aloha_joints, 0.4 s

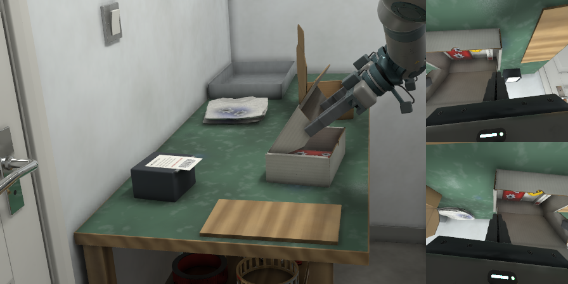R joints 133 21 -127 139 -122 76 133, 580 -131 136, 77 -11 -63, 18 98 4, 2. L joints 127 22 -120 134 -127 72 121, 603 69 136, 78 -6 -63, 4 100 -5, 2. Torso joints 524. Base. Camera 499 1317 543, 25 -91 -32, -97 -24 -7
[2.221, 0.386, -2.101, 2.338, -2.214, 1.263, 2.116, 0.01, 2.327, 0.372, -2.208, 2.418, -2.125, 1.334, 2.317, 0.01, 0.524, 0.000, 0.000, 0.000]

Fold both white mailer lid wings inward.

[2.206, 0.377, -2.106, 2.359, -2.260, 1.302, 2.159, 0.00, 2.310, 0.358, -2.213, 2.439, -2.166, 1.373, 2.374, 0.00, 0.524, 0.000, 0.000, 0.000]
